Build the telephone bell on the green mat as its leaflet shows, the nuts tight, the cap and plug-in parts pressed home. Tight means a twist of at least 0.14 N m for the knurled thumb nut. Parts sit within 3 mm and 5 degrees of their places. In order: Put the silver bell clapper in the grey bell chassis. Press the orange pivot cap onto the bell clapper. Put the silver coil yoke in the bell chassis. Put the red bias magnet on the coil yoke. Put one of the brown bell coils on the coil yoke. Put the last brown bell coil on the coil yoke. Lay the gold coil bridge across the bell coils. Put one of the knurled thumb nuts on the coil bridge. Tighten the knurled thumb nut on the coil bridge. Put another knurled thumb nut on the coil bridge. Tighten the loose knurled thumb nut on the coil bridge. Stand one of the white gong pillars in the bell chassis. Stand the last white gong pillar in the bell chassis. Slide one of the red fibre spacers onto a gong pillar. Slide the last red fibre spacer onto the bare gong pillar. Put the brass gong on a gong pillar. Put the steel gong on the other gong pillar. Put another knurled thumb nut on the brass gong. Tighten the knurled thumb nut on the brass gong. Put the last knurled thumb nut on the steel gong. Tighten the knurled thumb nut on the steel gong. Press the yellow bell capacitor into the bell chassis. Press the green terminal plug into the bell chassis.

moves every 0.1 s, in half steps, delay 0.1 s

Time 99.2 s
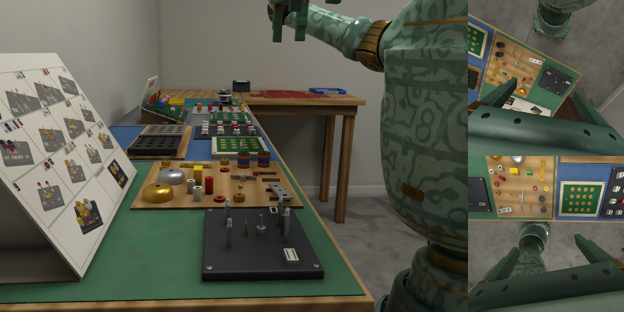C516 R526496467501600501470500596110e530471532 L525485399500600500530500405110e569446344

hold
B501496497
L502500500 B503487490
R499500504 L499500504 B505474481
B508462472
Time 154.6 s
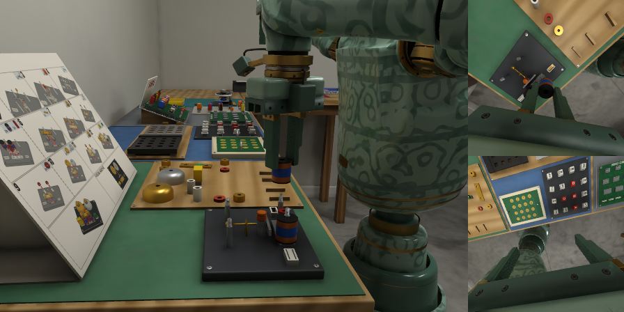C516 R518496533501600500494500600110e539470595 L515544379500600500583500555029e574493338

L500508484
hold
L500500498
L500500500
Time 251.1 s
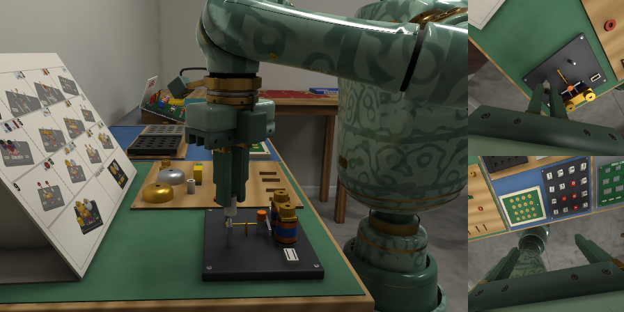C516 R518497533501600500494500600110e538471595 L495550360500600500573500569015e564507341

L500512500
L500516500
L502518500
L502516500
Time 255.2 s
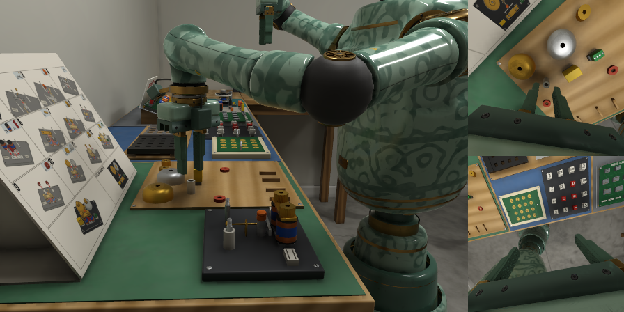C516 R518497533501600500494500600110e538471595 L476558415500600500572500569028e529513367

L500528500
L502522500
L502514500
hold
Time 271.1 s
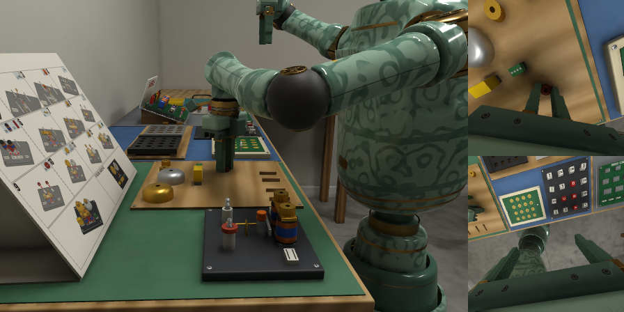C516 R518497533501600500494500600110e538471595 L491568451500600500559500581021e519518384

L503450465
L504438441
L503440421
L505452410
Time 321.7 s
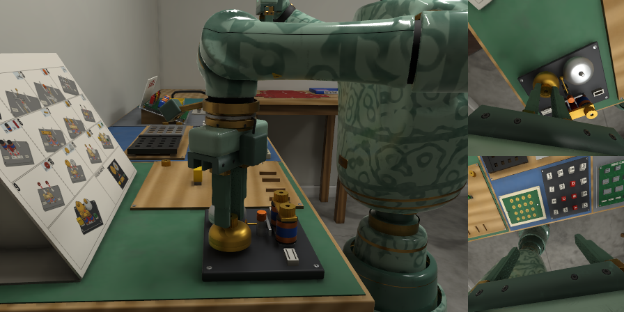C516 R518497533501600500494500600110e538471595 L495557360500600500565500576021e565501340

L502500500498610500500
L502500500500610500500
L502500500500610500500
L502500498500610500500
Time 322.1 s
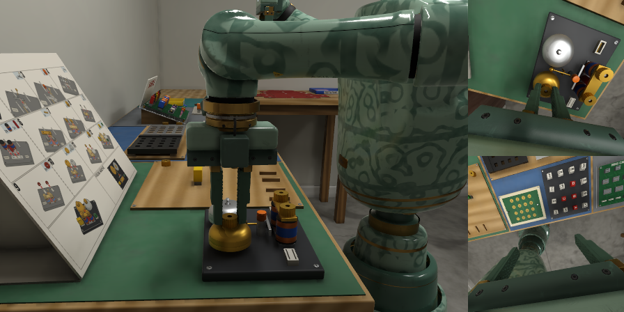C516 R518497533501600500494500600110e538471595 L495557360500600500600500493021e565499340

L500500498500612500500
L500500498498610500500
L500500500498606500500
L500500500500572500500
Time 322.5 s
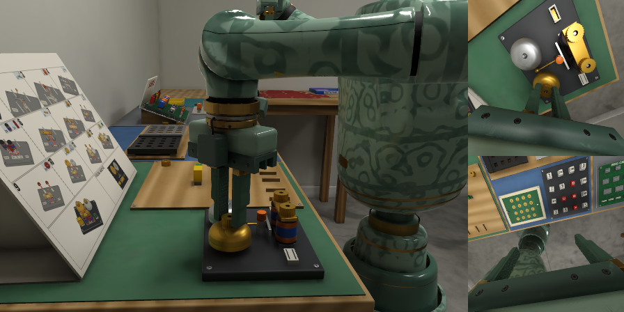C516 R518497533501600500494500600110e538471595 L495557360500600500562500422021e565498340

L500500500500530500500
hold
hold
L500498500500500500510
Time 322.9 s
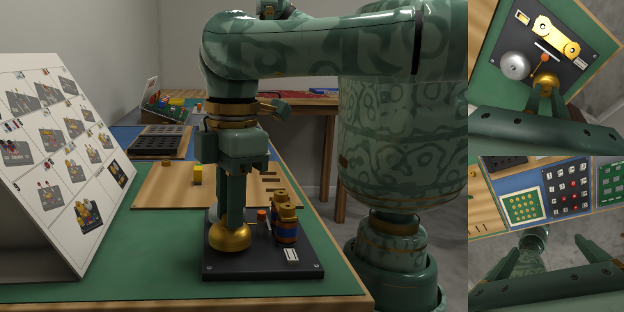C516 R518497533501600500494500600110e538471595 L495557360500600500543500410021e565498340

L500498500500500500508
hold
hold
L502500500500496500500
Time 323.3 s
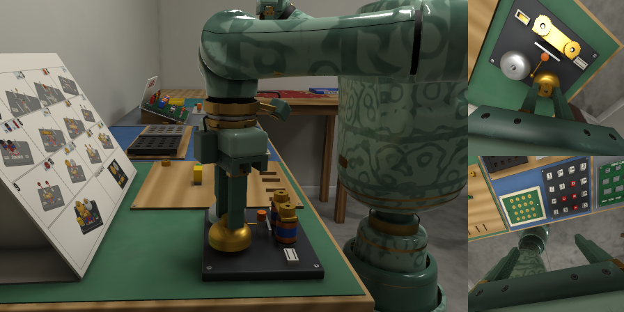C516 R518497533501600500494500600110e538471595 L495557360500600500543500410029e565498340

L500500500500466500500
L500500500500428500500
L502498500500406500500
L502498500500400500500
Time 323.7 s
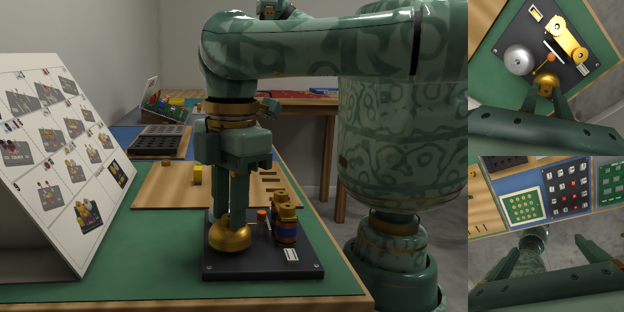C516 R518497533501600500494500600110e538470595 L495557360500600500572500430029e565498340

L502498500500400500500
L500500500500400500500e498498500
L500500500500400500500
L500498500500400500500
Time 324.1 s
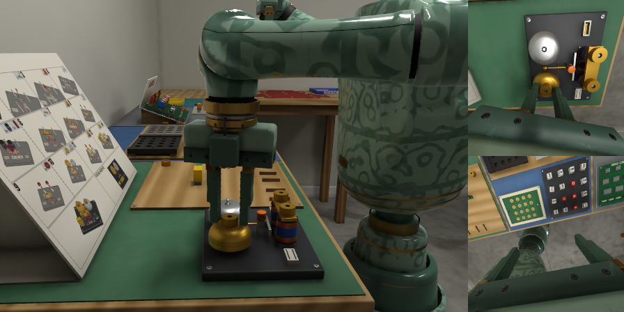C516 R518497533501600500494500600110e538471595 L495557360500600499600500498029e564499340

L502498500500400500500
L502498500500402500500
L500498500500400502500
L500500500500400502500
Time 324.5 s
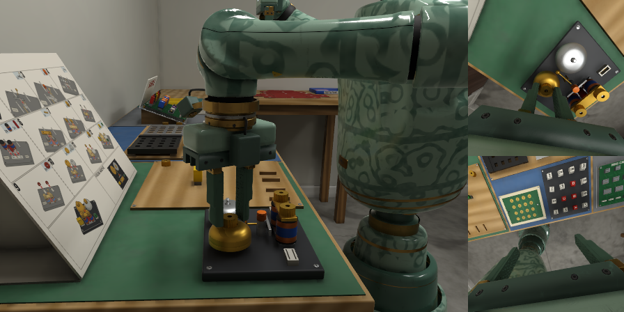C516 R518496533501600500494500600110e538471595 L495557360501600500575500567029e565500340

L502500502500400500500
L502498502500400500500
L500498500500402500500
L500498500500404500500
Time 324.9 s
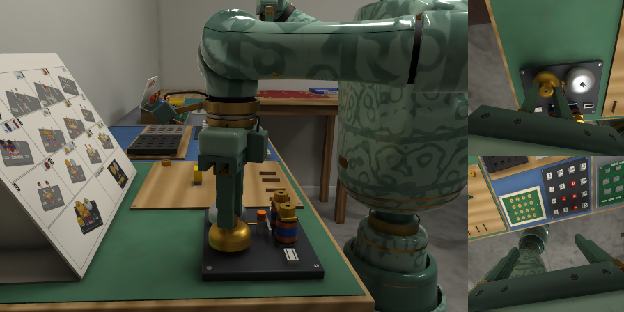C516 R518497533501600500494500600110e538471595 L495557360500600499509501600029e565501340

L500500500500434500500
L500500500500474500500
hold
L502498500500500500471
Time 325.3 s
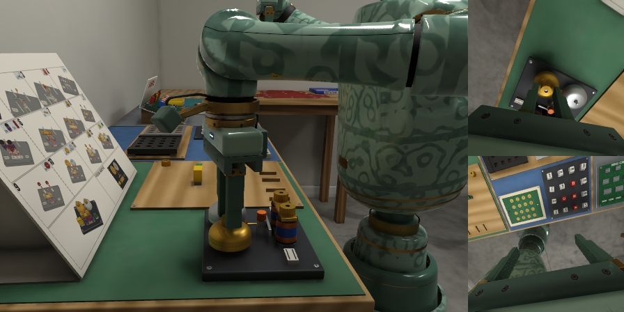C516 R518497533501600500494500600110e538471595 L495557360500600499470501595029e564502340

hold
hold
hold
L502498500500504500500
L502498500500532500500
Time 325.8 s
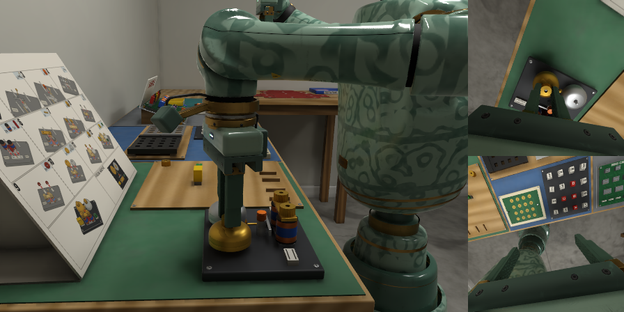C516 R518497533501600500494500600110e538471595 L495557360500600500470501595021e565502340

L502498500500568500500
L502498500500588500500
L502498500500592500500
L502498500500592500500
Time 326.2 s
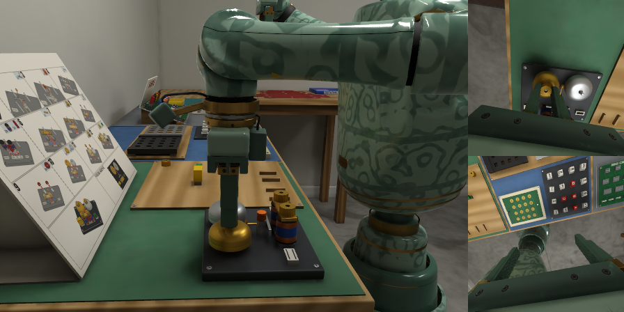C516 R518497533501600500494500600110e538471595 L495557360500600500513500599021e565501340

L502500500500592500500
L502500500500594500500
L502500500500594500500e498490500
L502500500500592500500
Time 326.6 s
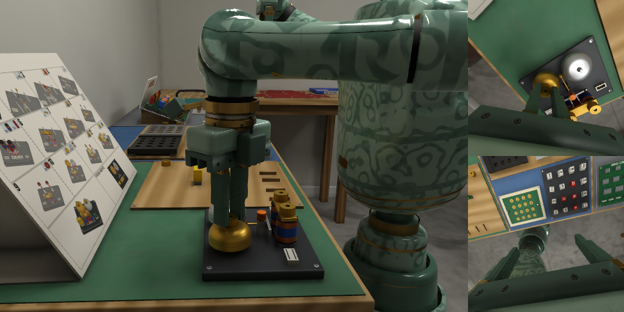C516 R518497533501600500494500600110e538471595 L495557360500600500579500561021e564500340

L502500500500592500500
L502500500500594500500
L502500500500592500500
L500500500500582500500
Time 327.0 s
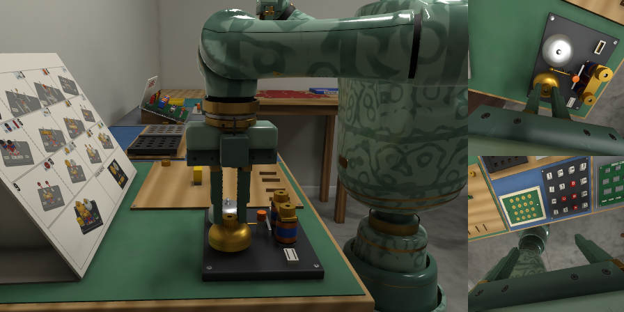C516 R518497533501600500494500600110e538471595 L495557360500600500600500496021e564499340

L500500500500572500500
L500500500500556500500
L500498498500542500500
L500498498500530500500
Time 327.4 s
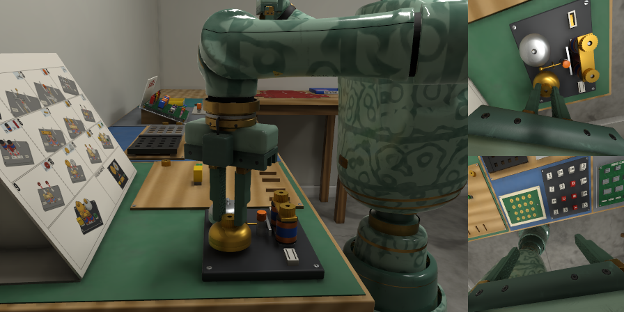C516 R518497533501600500494500600110e538471595 L495557360500600500588499453021e564498340

L500498500498524500500
L500498500498522500500
L500498500500518500500
L500500500500514500500
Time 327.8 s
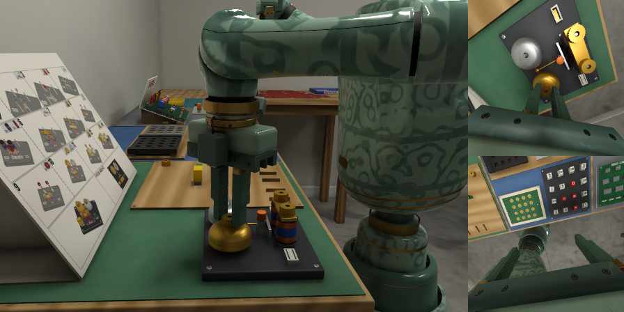C516 R518497533501600500494500600110e538471595 L495557360500600499576499435021e564498340

hold
hold
L502500500500502500510
L502500500500502500508
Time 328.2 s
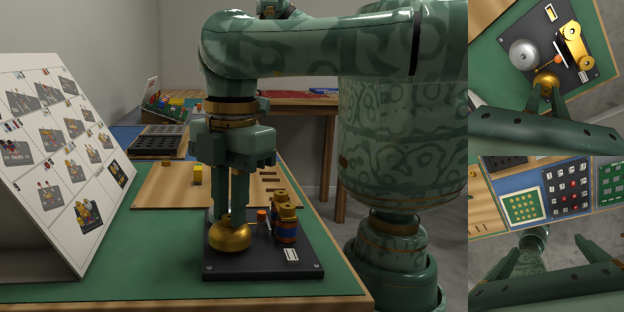C516 R518496533501600500494500600110e538471595 L495557360500600499574499432026e564498340

L500498500500500500500
L500486502500498500500
L499472506500496500500
L491470523500486500500
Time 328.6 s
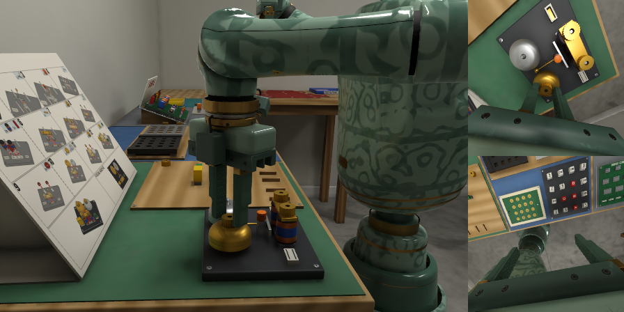C516 R518497533501600500494500600110e538471595 L495555360500600499574499433029e564497340

L482476547500472500505
L473486568500456500500
L467494583500446500500e443496524
L465498592500440500500
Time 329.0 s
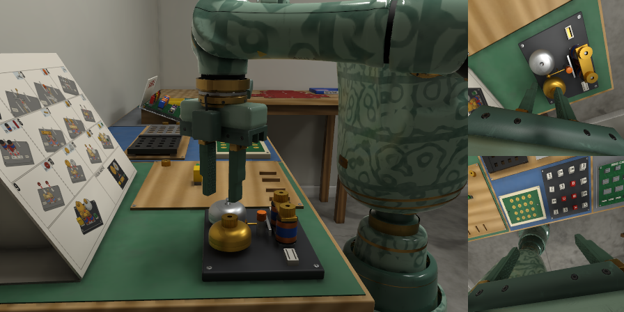C516 R518496533501600500494500600110e538471595 L491551369500600499586499449034e558497343

L463498594500438502500
L463500592502438502500
L465500592502440500500
L465500594500440500500
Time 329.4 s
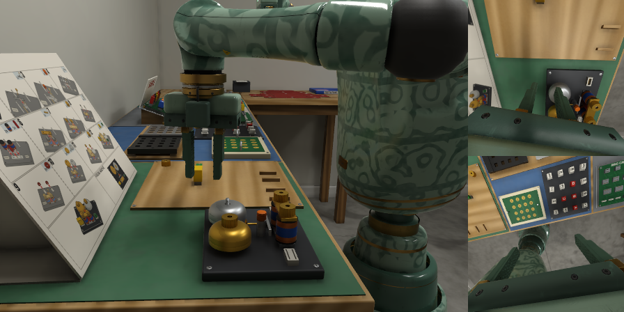C516 R518496533501600500494500600110e538471595 L482551392500600499600500498034e540498353

L463500594500440502500
L463500592500438502500
L465498592500438502500
L465498592500440502500
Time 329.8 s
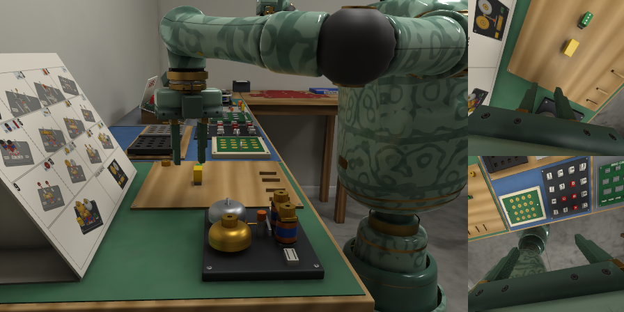C516 R518497533501600500494500600110e538471595 L474551412500600499591500542034e527501367

L463500592500440502500
L463500594500438500500
L463498594500438502500
L463498592500440502500e465514594
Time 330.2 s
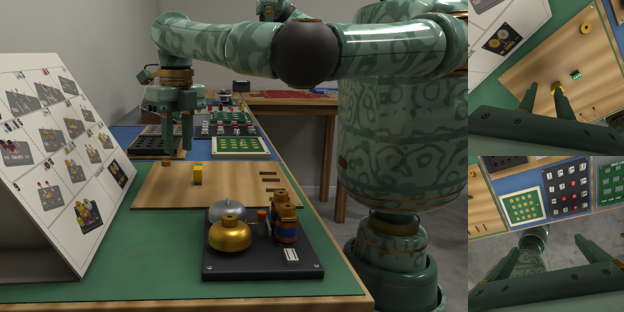C516 R518497533501600501494500600110e538471595 L466551433501600499563501578034e516502386

L464500590500440502500
L466510590502440502500
L465520584500444502500e486502597
L475526562500460502500
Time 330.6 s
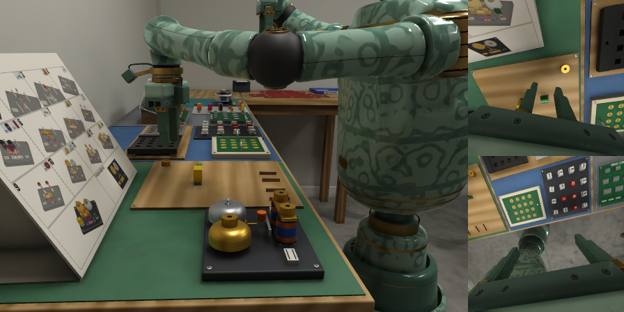C516 R518497533501600500494500600110e538471595 L459552450501600499527501596034e512504402

L483524539500476502500
L490518518500486502500
L495510507
L498502502500498502500
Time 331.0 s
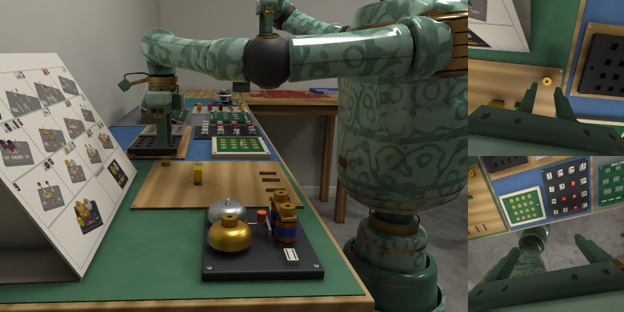C516 R518497533501600500494500600110e538471595 L455557460500600499505501600034e511506415

hold
hold
hold
hold
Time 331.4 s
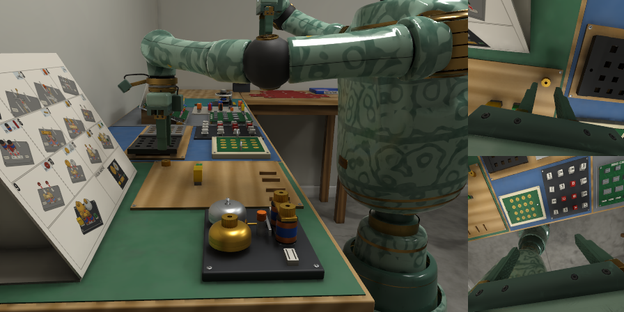C516 R518497533501600500494500600110e538471595 L455557460500600499504501600034e511506415

L502512500
L502526500
L502536500e502512500
L502540500
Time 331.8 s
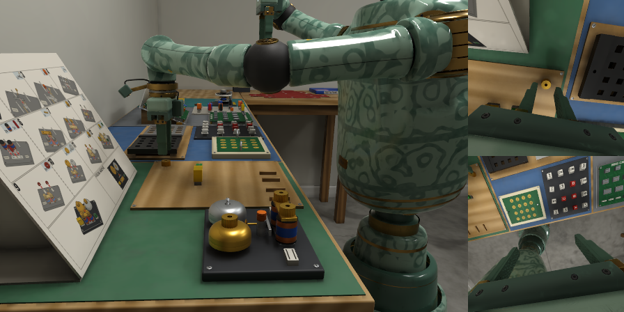C516 R518497533501600500494500600110e538471595 L455561460500600499504501600034e511507415

L502532500500498500500
L502520500
L500508500
hold
